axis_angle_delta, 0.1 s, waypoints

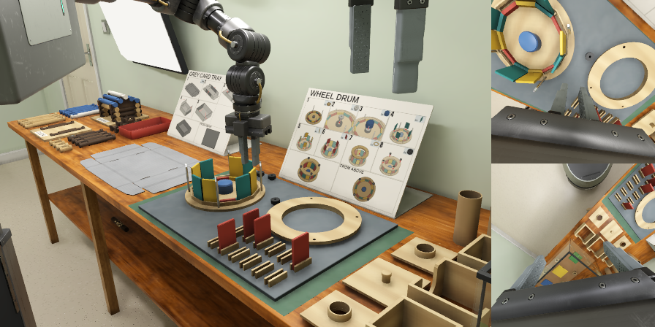R 540 -284 472, 0 0 -100, 0 100 0, 110. L 457 343 154, 0 0 -100, 79 -61 0, 22. Base. Camera 358 -732 552, 7 93 -35, 99 -10 -6

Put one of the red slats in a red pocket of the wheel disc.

right position: 0.0 0.0 -0.1
left position: -0.4 -5.4 -0.9; rotation: 0.00 -0.01 -1.00 7.0
base: 0.1 0.0 0.0
